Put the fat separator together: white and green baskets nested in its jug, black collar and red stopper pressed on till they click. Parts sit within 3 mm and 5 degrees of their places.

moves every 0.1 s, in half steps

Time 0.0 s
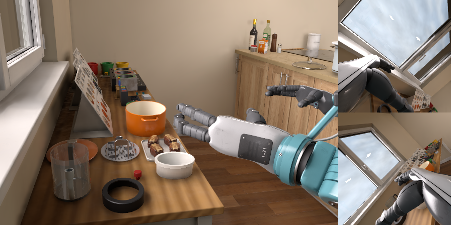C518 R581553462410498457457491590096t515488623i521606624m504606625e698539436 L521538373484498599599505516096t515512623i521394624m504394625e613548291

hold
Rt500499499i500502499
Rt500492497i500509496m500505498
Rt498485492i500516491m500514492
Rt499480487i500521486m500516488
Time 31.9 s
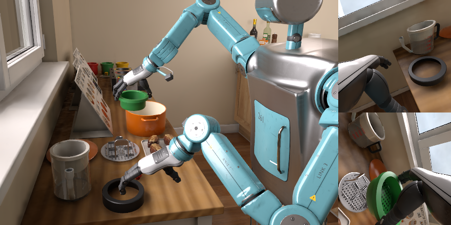C518 R467576542487588546404500473096t515482620i521608622m504607626e536496577 L490609437490594534595499531096t515528614i521379614m504379616e564601384

hold
hold
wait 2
R501498502
R501496508
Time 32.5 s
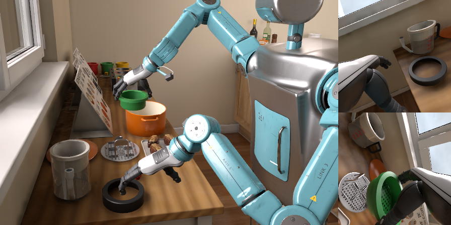C518 R468576542487588546404500473096t515482620i521608622m504607626e537496577 L490609437490593534595499531096t515528614i521379614m504379616e564601384

R501496515499498503500e512516523
R501494521e517528537
R501492529499498503500e521536543
R501492534499498504500e524544547
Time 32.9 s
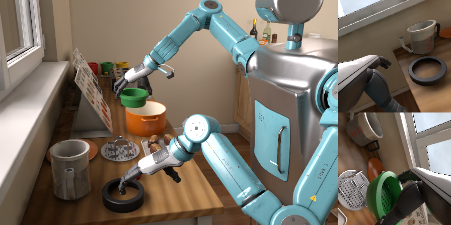C518 R468575546486588545404499472096t515482620i521608622m504607626e540501584 L490608437490593534595499531096t515528614i521379614m504379616e564601384

R503494535499496504500e531554553
R506496536499496504500e533566554
R506498536499496504500e533578552
R507504532498494505500e533588548
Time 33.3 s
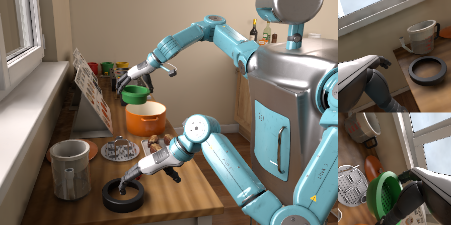C518 R468574554481588544405495469096t515482620i521608622m504607626e547515595 L490608437490593534595499531096t515528614i521379614m504379616e564601384

R507508527498494505500e531596540
R507512521498492507500e527606531
R506514513498492505500e524608521
R506516504498492505500
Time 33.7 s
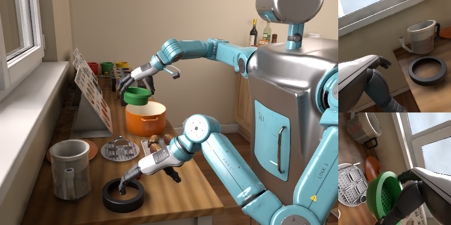C518 R470577558474588539408490463096t515482620i521608622m504607626e553538602 L490609437490593534595499531096t515528614i521379614m504379616e564601384

R502518495496490506500e509610497
R501518489496490506500e504610486
R501516483498490505500e499602479
R499514479498490505500e497590473
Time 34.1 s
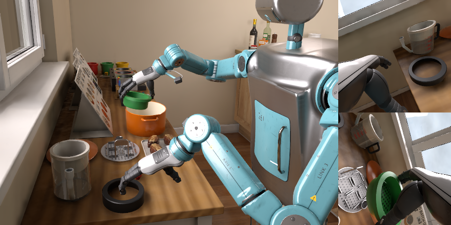C518 R470580555468588535411485456096t515482620i521608622m504607626e554561600 L490608437490593534595499531096t515528614i521379614m504379616e564601384

R499512477498490505500e494580470
R499508477498490505500e493568468
R499506477497492503500e492556469
R497502480499494503500e491542474
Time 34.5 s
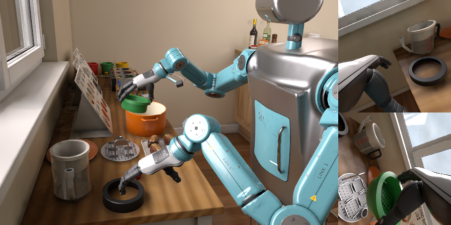C518 R469582550463588530415481451096t515482620i521608622m504607626e553576593 L490608437490593534595499531096t515528614i521379614m504379616e564601384

R499502484499494503500e494530481
R499502492e496518489
hold
hold
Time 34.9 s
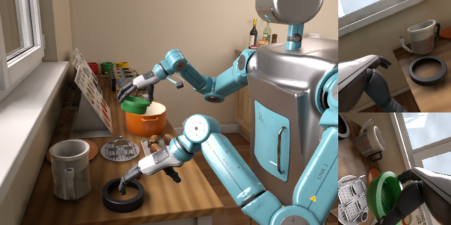C518 R469582549462588529416480449096t515482620i521608622m504607626e552581591 L490609437490594534595499531096t515528614i521379614m504379616e564601384

R489498480500502500500
R477498457501504497500t498514503i499487503m501486501
R464498438502508495500
R458498426504510494500
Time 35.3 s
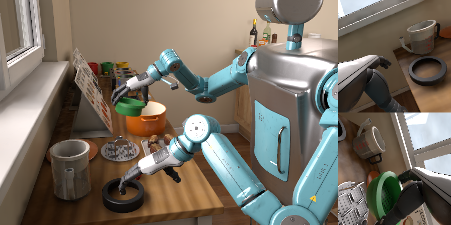C518 R463582539465588532414483453096t515482620i521608622m504607626e542580586 L490608437490594534595499531096t515528614i521379614m504379616e564601384

R452498415504510494500
R447496406504510494500
R446496404504510494500
R448496404504510494500
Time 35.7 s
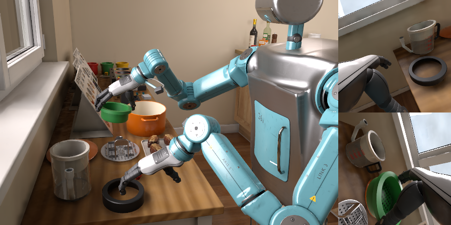C518 R454582522472588537410489458096t515483620i521608622m504607626e521581565 L490609437490594534595499531096t515528614i521379614m504379616e564601384

R448498404504510494500
R448500404504510494500
R446502404502510495500
R446504404502510495500
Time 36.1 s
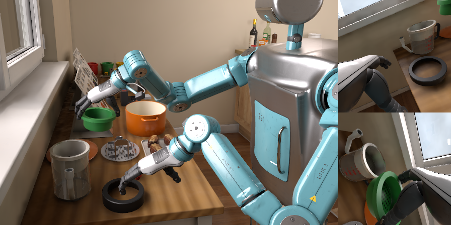C518 R442582499480588543406495467096t515483620i521608622m504607626e509576542 L490608437490594534595499531096t515528614i521379614m504379616e564601384

R447506408502510495500
R449508412502510495500
R454512423501506496500
R463516435499504498500
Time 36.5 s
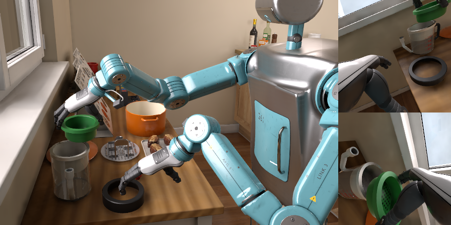C518 R433583481487588546404500473096t515483620i521608622m504607626e505566520 L490609437490594534595499531096t515528614i521379614m504379616e564601384

R473522452
R483524468
R488516485498498501500
hold
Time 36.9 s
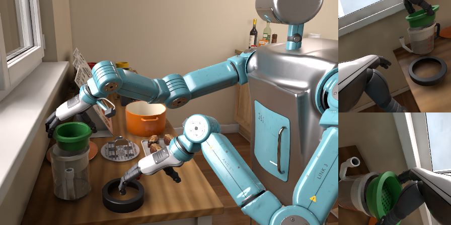C518 R429587475487588546404500473096t515483620i521608622m504607626e506563511 L490609437490594534595499531096t515528614i521379614m504379616e564601384

R500502500
hold
R498502501
R492506501497500499500
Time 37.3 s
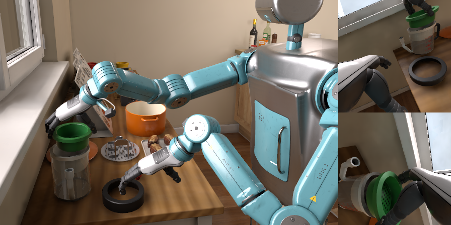C518 R429587475487588546404500473096t515483620i521608622m504607626e506563511 L490608437490593534595499531096t515528614i521379614m504379616e564601384

R487510498
R487512498497500499500
R490512497497500499500
R496512499
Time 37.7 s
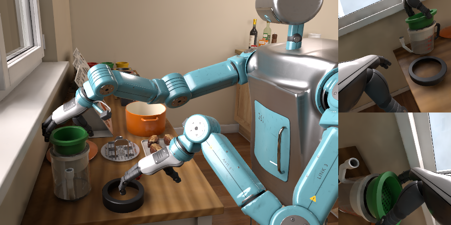C518 R427589474488589544404501473096t515483620i521608622m504607626e506562510 L490609437490594534595499531096t515528614i521379614m504379616e564601384

R498514501
R500520500
R500526500
R500530500
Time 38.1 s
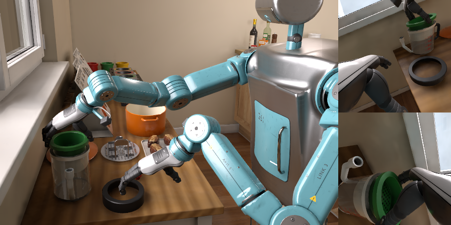C518 R427594474488589544404501473096t515483620i521608622m504607626e507564509 L490609437490593534595499531096t515528614i521379614m504379616e564601384

R500530500
R500526500
R500518500
R500510500
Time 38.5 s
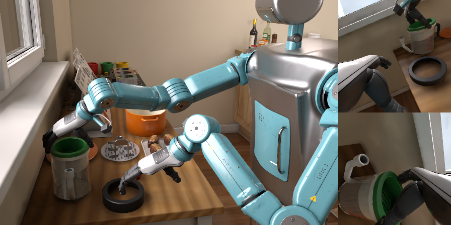C518 R426599474488589544404500473096t515483620i521608622m504607626e507566510 L490608437490593534595499531096t515528614i521379614m504379616e564601384

hold
hold
Rt499510502i500490503m501489501 Lt500497501i500503502m500503502
R501504502t500503501i500497501m500496501 Lt500492505i500509506m500508506
R501502502t500499500i500501500m500501500 Lt500488507i500512508m500512508
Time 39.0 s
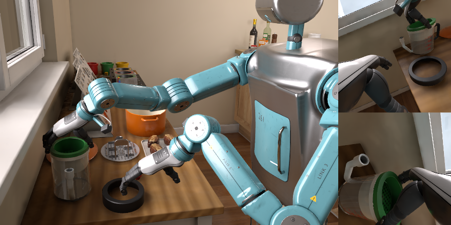C518 R427599474488589544404500473096t515482620i521609621m504609625e507566509 L490609437490593534595499531096t515523617i521384618m504383620e564601384

Rt500498499i500501499m500501499 Lt500490506i500512507m500512507
Rt500498499i500501499m500501499 Lt500493504i500512506m500513504
R503498501t500498498i500501498m500502498 Li500512504m500512502
R510482505t500496497i500506496m500507495 Lt500495502i500511502m500511501
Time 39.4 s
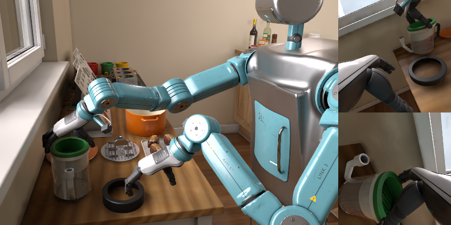C518 R427599475488589544404501473096t515479619i521611620m504611624e507566510 L490609437490593534595499531096t515514622i521400626m505399625e564601384

R522466509496500499500t501492494i500511493m500512491 L499500503t500490502i500509500m500512500
R538464519486500496500t502493496i500510494 L496504520t500489502i500510500m500512500
R552472529477502493500t499497497i500506497m500505496 L491510541i500511500m500512500
R561480536470504491500t499499499i500501500e510540573 L486514564t500491500i500512500m500512500
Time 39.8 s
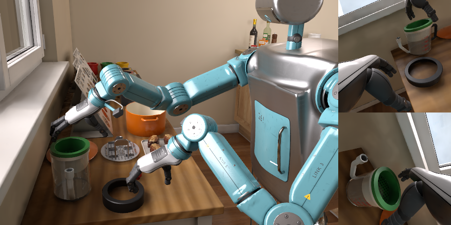C518 R436592479491594533403500474096t515473614i521622613m504622616e507572519 L489610443490594534595499531074t515503624i521413626m505414625e563602387

R568484538465502491500t499500500i500499501e511536583 L482516578t500488500i500510500m500505500e467494547
R571490539464502489500e518540578 L480520589t500488500i500504500m499505500e459486548
R572496539464502489500e529546566 L478522596t500488500i500504500e464490561
R572496539464502489500 L477522601t500498500m500502500e471492575
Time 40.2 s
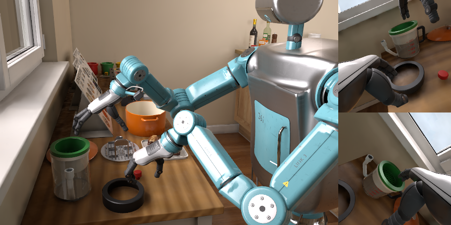C518 R449590485497599511403500475096t515472614i521621614m504621616e512581535 L485614460490594534595499531055t515490624i521420626m504420625e555600399

R571498541464502489500 L478522603501500502500t500493500i500508499m500505499e473488577
R567502547463504490500 L479522598t500497500i501501500m500501500e464474563
R557504555463504490500 L479520594t500495500i500502500m500502500e455458549
R528508562463502491500 L482518582t500499500i500497500m500499500e455454541
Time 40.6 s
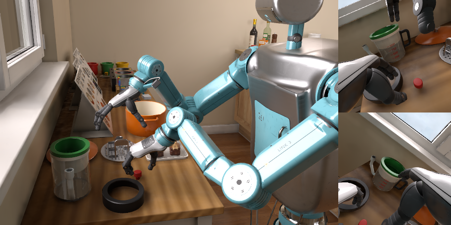C518 R463590495504599484403500477096t515472614i521621614m504621616e522592547 L480619481489594533595500531047t515485625i521424625m504423625e547594413

R494510568465502491500 L483514569m500499500e464456538
R463512559465502491500 L486512553e473462532
R444512547466502493500 L490508539e481470525
R438512534473502495500 L496506520e489484512
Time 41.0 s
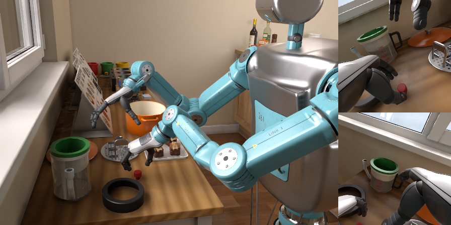C518 R456592507510589456402500478096t515472614i521621614m504621616e528595554 L476621494489594534595500531048t515485625i521422625m504422625e541586420

R439508525482502496500
R447506518
R460504514498500501500 L500498500
R477502508
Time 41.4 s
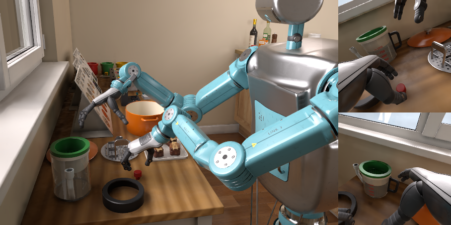C518 R446593510511586451403500478096t515472614i521621614m504621616e523591553 L476621494489593534595500531048t515485625i521422625m504422625e540585421

hold
hold
hold
L500512500t500497500i500502500m500502500
L499522498t500495500i500505500m500505500e499498496
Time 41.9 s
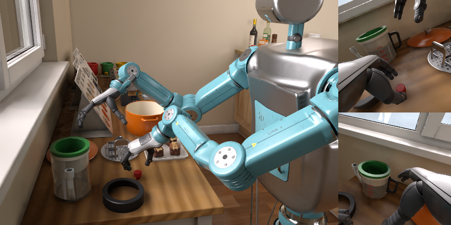C518 R445593510511587451402500478096t515472614i521621614m504621616e523591553 L476622494489593534595500531047t515484625i521422625m504422625e540586421

L499530498t500495500e493492492
L497532499t500495500i500505500m500505500e491490492
L500528500t500496500i500504500m500505500e494494496
L499520498t500496500i500504500e495494498
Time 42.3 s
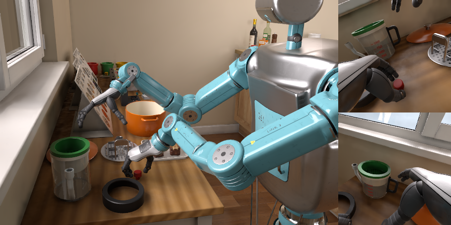C518 R445594510511587451402500478096t515472614i521621614m504621616e523591553 L476629494489593534595500531035t515478625i521429625m504429625e539584420

R500500500 Lt500496500i500504500m500505500
Lt500495500i500504500m500505500
Lt500495500i500504500
Lt500495500i500504500m500505500
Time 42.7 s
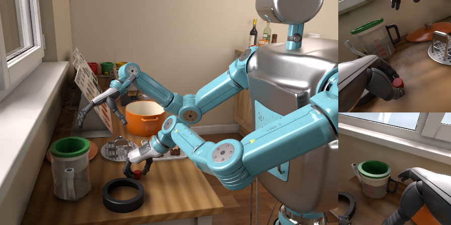C518 R445594510511587451402500478096t515472614i521621614m504621616e523591553 L476630494489593534595500531025t515473625i521433625m504434625e539584419

Lt500495500i500504500m500505500
Lt500500499i500499500m500505500
Lt500497499i500502500m500500499
L500502500t500491498i500505499m500501499
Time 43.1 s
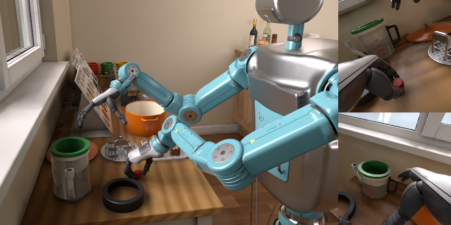C518 R445594510511587451402500478096t515472614i521621614m504621616e523591553 L476630494489593534595500531022t515473625i521434626m504438625e539584419

Lt500488497i500507498
Lm500502499
Lm500503499
Lt501490498i500507498
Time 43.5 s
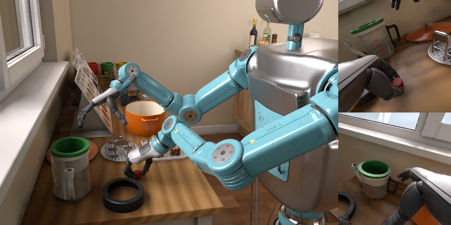C518 R445594510511587451402500478096t515472614i521621614m504621616e523591553 L476630494489593534595500531020t515471624i521434625m504437625e539584419

Rt500497498i500503498m500503498 L500496500
Rt501495496i500506495m500506495 L496480493e488482489
R503500497 L488462483t502489497m501504499e475464477
R518506490t500497497 L476448468501502502500i499508498e467448460
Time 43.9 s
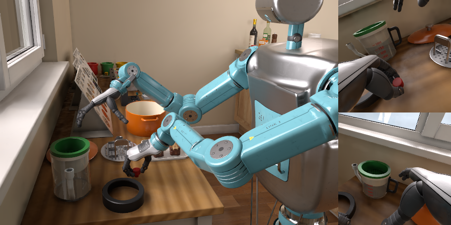C518 R445594510511587451402500478096t515468611i521625611m504625613e523591553 L476627493489593534595500531020t515471624i522435625m504437625e536580417

R537512479t500498498 L468438456503504501500e467438446
R556518466499498498500 L462432445504504501500t501488497e470436438
R567524456499496498500 L458428438507504502500i499509498e482448436
R575532447 L455428435507504502500t501487496e492458439
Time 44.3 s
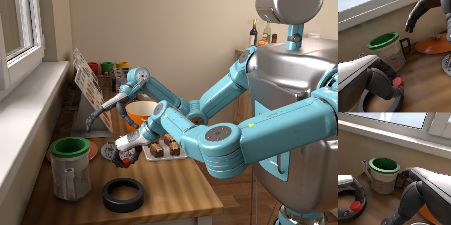C518 R456597503512587451403500477096t515466609i521627609m504627611e530598552 L467612481488592537596501529020t516470624i521434625m504437625e531568404

R577534442498496501500 L455430435506504500500e496462444
R575538436 L455432435506504500500i499510497
R567544431499496498500 L454432433505504502500
R554548424499496498500 L453432431505504502500
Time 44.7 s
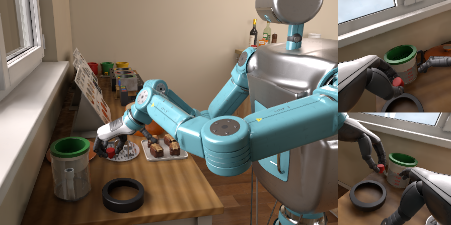C518 R472606490513586451403500475096t515466609i521627609m504627611e542607549 L458597467489590541597500526019t516470624i521435626m504437625e530560393

R538554419499496498500 L453434431507504502500
R512556418 L451434432507504502500
R488556422500496500500 L451434432505502502500
R469548434e481494470 L453436431504502501500
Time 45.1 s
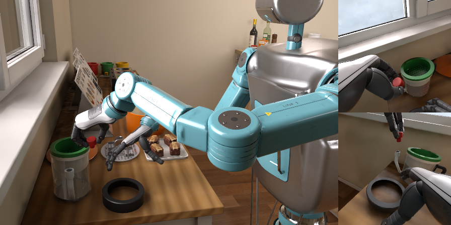C518 R477616475514586451404501473096t515466609i521627609m504627611e546610539 L449584454489588545597500523019t516470624i521435625m504437625e531553387

R460540450498498501500e470486485 L455440435504504501500
R461528467e466484495 L460446444505502502500
R469518477e469486502 L467456452
R482508489e480490505 L474464462
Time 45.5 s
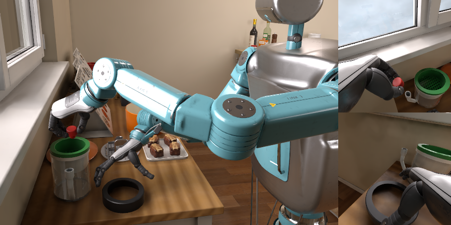C518 R469624464515586451404500471096t515466609i521627609m504627611e539607537 L440570439489587549598501522019t516470624i521435625m504437625e531547385

R493504498 L480474473
L488484485500500500500
hold
hold
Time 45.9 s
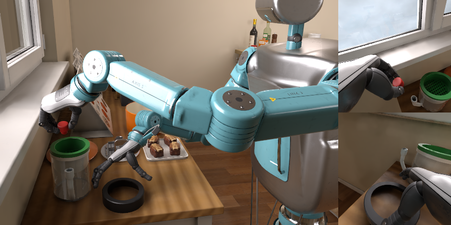C518 R468624464515586451404500472096t515466609i521627609m504627611e539607538 L437567436489587549598500522019t516470624i521435625m504437625e530545386

hold
hold
R500508500t500503502i500498502m500497502
R500518500t500506505i500495504m500495504
R500524500i500495504
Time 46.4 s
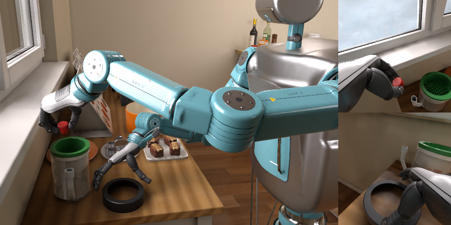C518 R468627464515586451404500472096t515470612i521624612m504624613e539607538 L437567436489587549598500522019t516470624i521435625m504437625e530545386

R501526502i500495504m500496504
R500522500i500495504m500495504
R500516500t500501501i500495504m500495504
R500508500t500502501i500495504m500494504
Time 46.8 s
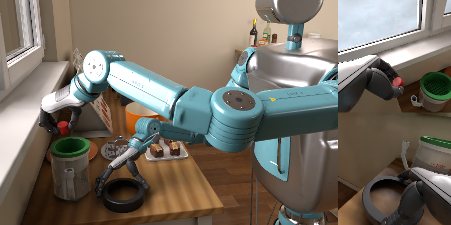C518 R468631464515586451404500472096t515472614i521619616m504619618e540608538 L437567436489587549598500522019t516470624i521435625m504437625e530545386

Rt500503501i500494503m500495503
Rt500504502i500499501m500495504
Rt500498499m500495503
Rt500499499i500499500m500499500
Rt500510504i500491503m500496500 Lt501488497m500504498
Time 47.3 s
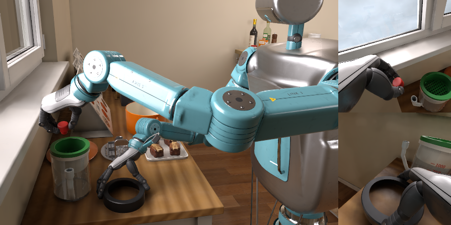C518 R468631464515586451404500472096t516473615i521617618m504614622e541608538 L437567436489587549598500522019t516470624i521435625m504437625e530545386

R500500500502500499500t500523508i500485505m500493500
R500500500t501531510i499481506m500489502
Ri499481506
Ri499480506m500488503
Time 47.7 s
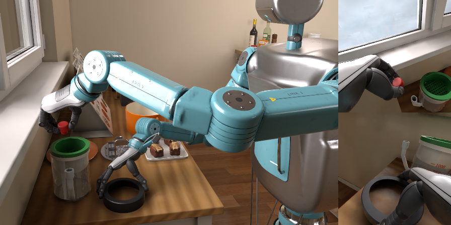C518 R468631464515586451404500472096t516478617i522614619m504613621e540608538 L437567436489587549598500522019t516471624i521435625m504438625e530545386

Rt500528507
R500502500500500500500
hold
R500498500
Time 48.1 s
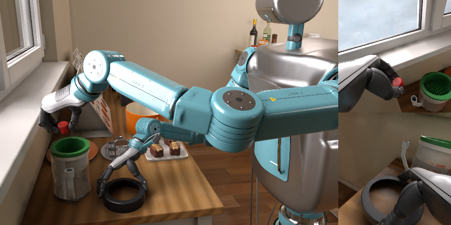C518 R468631464514586451404500472096t516478618i522614619m504613622e541608538 L437567436489587549598501522019t516471624i521435625m504438625e530545386

R500482500
R500460500
R498438501
R496422501
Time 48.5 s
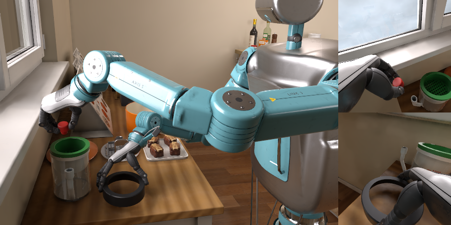C518 R468625464514586451404500472096t516478618i522614619m503613622e538607538 L437567436489587549598500522019t516471624i521435625m504438625e530545386

R494410502t499526507i499479506m501487502
R493404504
R491402505
R486402509
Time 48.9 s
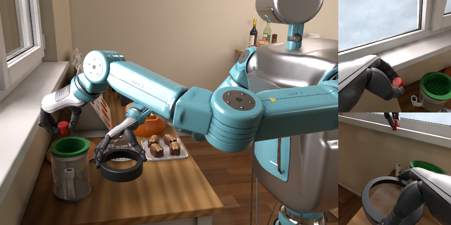C518 R467603465514586451404500472096t516478618i522613619m504613622e530601536 L437567436489587549598500522019t516471624i521435625m504438625e530545386

R476406517500500500500
R462416526
R442444535
R423474541500502500500
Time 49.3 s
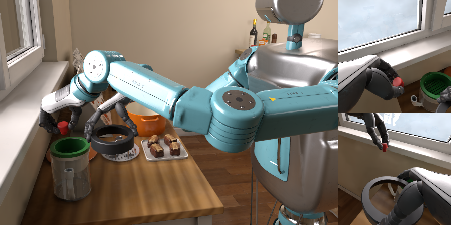C518 R458586470514586451404500472096t515478618i522613619m504613622e519591536 L437567436489587549598501522019t516471624i521435625m504438625e530545386

R413498536
R414506527
R424510518
R434512510
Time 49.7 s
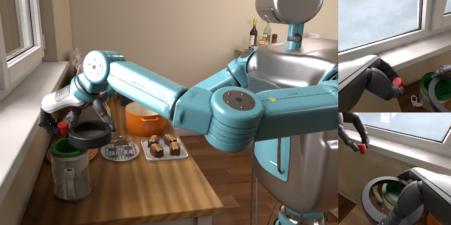C518 R441587476515586451404501472096t515478618i522613619m504613622e512583535 L437567436489587549598500522019t516471624i521435625m504438625e530545386

R447512505
R461508503
R479504501
R494502500t500526507i498480506m502488502
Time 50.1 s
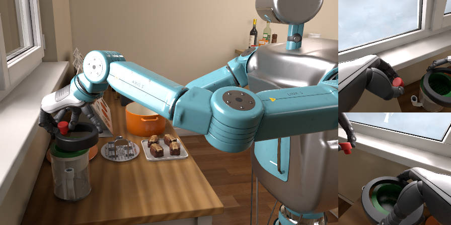C518 R432588477514586451404500473096t515478618i522613619m504613622e509577532 L437567436489587549598500522019t516471624i521435625m504438625e530545386

hold
hold
R484506497498500501500
R473510495496502499500
